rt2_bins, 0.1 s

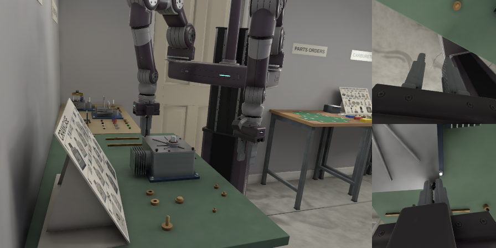R 276 -190 119, -1 0 -100, 83 -56 -1, 8. L 244 219 101, 0 0 -100, -39 -92 0, 32. Base. Camera 1172 485 426, -85 -47 -23, -50 86 8

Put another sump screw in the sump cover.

0 127 128 127 128 128 128 254 128 128 128 128 128 128 167 128 128 128
